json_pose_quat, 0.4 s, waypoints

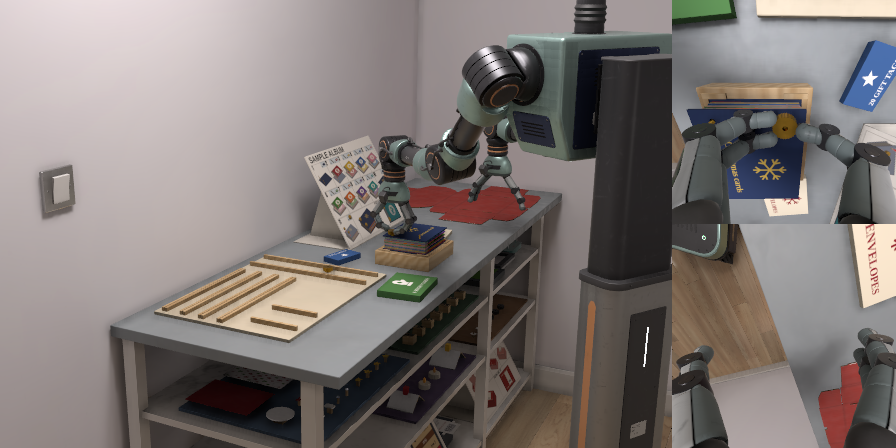R 639 -268 118, 0 -4 -100, 95 32 -1, 126, tips 0 -86 139, 12 85 140, -12 85 140. L 614 115 89, 1 0 -100, 87 50 1, 18, tips 0 20 129, 12 -15 132, -12 -14 131. Base. Camera -1307 1383 741, 84 -48 -26, -49 -87 0
{"right": {"position": [0.639, -0.268, 0.118], "rotation": [0.013, 0.584, 0.811, -0.015], "gripper": 0.126, "thumb": [0.000, -0.086, 0.139], "index": [0.012, 0.085, 0.140], "middle": [-0.012, 0.085, 0.140]}, "left": {"position": [0.614, 0.115, 0.089], "rotation": [0.002, 0.500, 0.866, 0.003], "gripper": 0.018, "thumb": [0.000, 0.020, 0.129], "index": [0.012, -0.015, 0.132], "middle": [-0.012, -0.014, 0.131]}, "base": [0.000, 0.000, 0.000]}

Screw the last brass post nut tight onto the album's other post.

{"right": {"position": [0.639, -0.268, 0.119], "thumb": [0.000, -0.086, 0.138], "middle": [-0.012, 0.085, 0.141]}, "left": {"position": [0.613, 0.124, 0.110], "rotation": [0.001, 0.461, 0.887, 0.003], "gripper": 0.035, "thumb": [0.000, 0.027, 0.129], "index": [0.012, -0.026, 0.131], "middle": [-0.012, -0.025, 0.130]}}
